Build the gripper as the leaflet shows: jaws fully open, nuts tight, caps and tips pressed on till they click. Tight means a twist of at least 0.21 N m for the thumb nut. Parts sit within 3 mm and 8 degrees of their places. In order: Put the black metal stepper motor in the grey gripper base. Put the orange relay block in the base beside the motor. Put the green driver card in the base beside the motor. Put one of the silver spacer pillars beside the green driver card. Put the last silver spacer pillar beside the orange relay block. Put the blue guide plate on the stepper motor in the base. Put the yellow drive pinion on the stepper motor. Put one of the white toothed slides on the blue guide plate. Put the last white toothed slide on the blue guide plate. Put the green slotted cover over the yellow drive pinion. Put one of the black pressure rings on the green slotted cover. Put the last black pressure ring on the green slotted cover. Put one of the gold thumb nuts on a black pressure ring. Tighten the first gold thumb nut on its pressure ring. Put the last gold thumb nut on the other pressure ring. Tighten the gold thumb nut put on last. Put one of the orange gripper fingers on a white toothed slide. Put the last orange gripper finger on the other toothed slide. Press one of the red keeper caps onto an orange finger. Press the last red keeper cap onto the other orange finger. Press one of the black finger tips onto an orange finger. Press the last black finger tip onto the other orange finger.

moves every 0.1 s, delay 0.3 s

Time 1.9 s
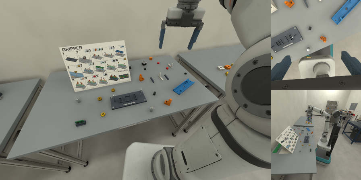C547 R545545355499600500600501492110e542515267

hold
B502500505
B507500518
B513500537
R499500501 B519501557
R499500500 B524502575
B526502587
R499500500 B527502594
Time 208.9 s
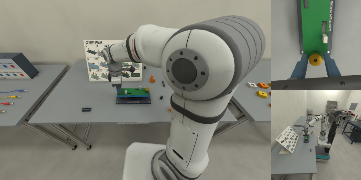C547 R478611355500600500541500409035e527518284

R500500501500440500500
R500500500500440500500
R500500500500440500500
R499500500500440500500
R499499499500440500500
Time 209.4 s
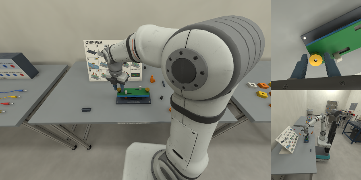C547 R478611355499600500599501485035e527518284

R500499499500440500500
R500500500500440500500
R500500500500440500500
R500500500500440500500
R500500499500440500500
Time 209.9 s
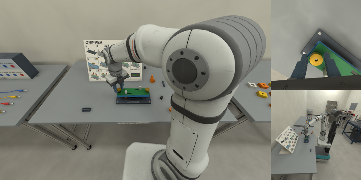C547 R478611355499600500557501582035e527518284

R500500499500440500500
R500500500500440500500
R500500500500440500500
R500500500501440500500
R500499500501440500500
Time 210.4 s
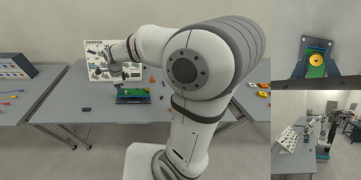C547 R478611355499600499452500588035e527518284

R501499500500440500500
R501500500500444500500
R500500500500465500500
R500500499500487500500
hold
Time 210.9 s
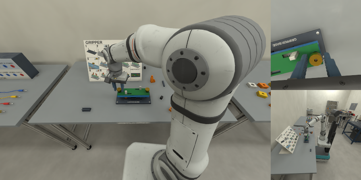C547 R478611355499600499400499497035e527518284

R500500500
R500499500500500500480
hold
hold
hold
hold
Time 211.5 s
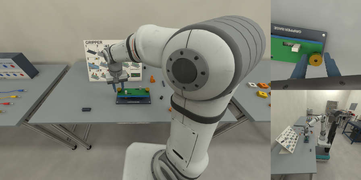C547 R478611355499600499403499476035e527518284

hold
R500500500500504500500
R500500500500525500500
R500500500500547500500
R500500501500558500500
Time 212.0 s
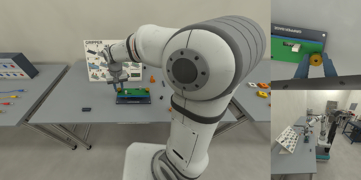C547 R478611355499600499403499476026e527518284

R500500501500560500500
R500500501500560500500
R500500501500560500500
R501500501500560500500
R501500500500560500500
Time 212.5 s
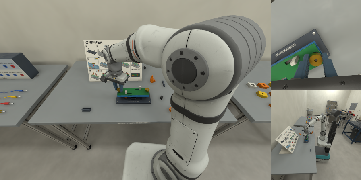C547 R478611355499600499421500561026e527518284

R501500500500560500500
R501500500500560500500
R501500500500560500500
R501500500500560500500
R501500499500560500500
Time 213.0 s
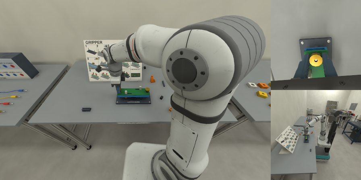C547 R478611355499600500519500598026e527518284

R501500499500560500500
R501500499500560500500
R501500499499560500500
R501500498499560500500
R501500498500560500500
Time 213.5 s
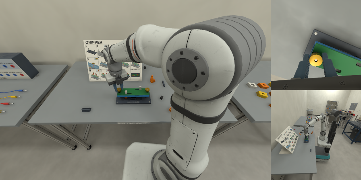C547 R478611356499600501596501527026e527518284

R500500498500560500500
R500500498500560500500
R500500498500560500500
R500500498500560500500
R499500499500560500500
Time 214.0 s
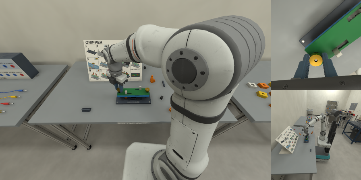C547 R478611355500600500567500426026e527518284

R499500499500560500500
R499500499500560501500
R499500499500556501510
R499500500500535500508
R499500500500513500500
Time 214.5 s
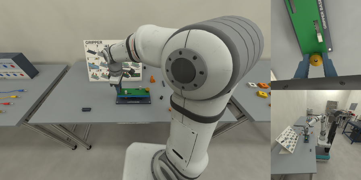C547 R478612355500600499463499407026e527518284

hold
R500500500500496500500
R501500500500475500500
R501500500500453500500
R501500500500442500500
